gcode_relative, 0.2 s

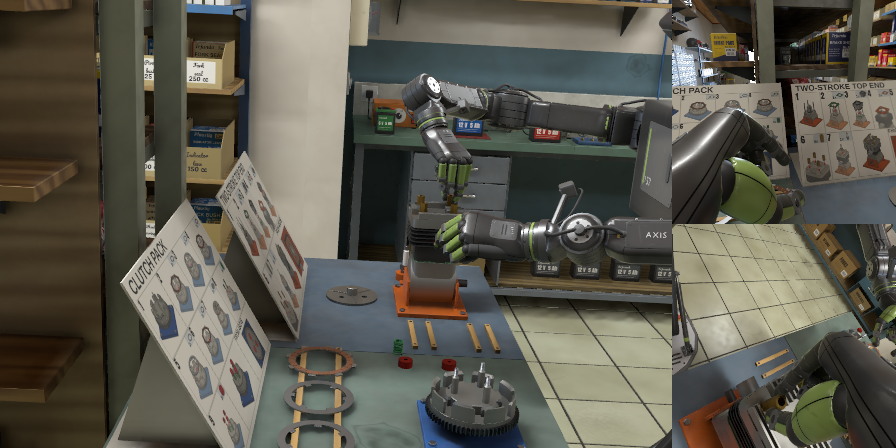R 497 -35 226, 0 1 -100, -55 83 1, 4, tips 15 32 125, 16 58 126, 7 43 74, -10 40 66, -21 39 60. L 539 305 217, 46 -63 -63, -86 -15 -48, 15, tips 15 -26 124, 15 -68 125, 6 -43 74, -10 -40 66, -21 -39 60. Base. Camera 733 1591 611, 0 -96 -27, -100 -1 5

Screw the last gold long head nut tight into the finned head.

T1 G91 G1 X0.8 Y-0.6 Z-0.5 A0.4 B-0.4 C-9.8 S0.0
T1 M100 (thumb) 1.9 18.2 -6.9
T1 M100 (index) 3.0 -15.0 -7.5
T1 M100 (middle) 0.0 0.0 -3.1
T1 M100 (ring) 0.1 0.2 -2.6
T1 M100 (little) 1.2 0.0 -2.7
T2 G91 G1 X0.0 Y0.0 Z0.0 A0.0 B0.0 C0.0 S15.4
